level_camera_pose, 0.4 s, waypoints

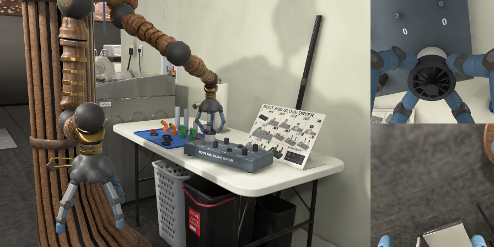R -259 455 901, 0 100 0, 58 0 82, 195, tips 0 -110 179, 109 0 179, 0 109 179, -109 0 179. L 148 414 1829, 2 100 1, -98 2 19, 58, tips 0 39 177, 40 0 178, 1 -39 178, -38 0 178. Base. Camera 547, 0 20 98, 100 -2 0
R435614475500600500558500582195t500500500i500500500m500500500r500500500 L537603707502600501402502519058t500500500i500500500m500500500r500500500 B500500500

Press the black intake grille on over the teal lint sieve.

L537604707502600501402502519059t500501500i501500501m500499500r499500500
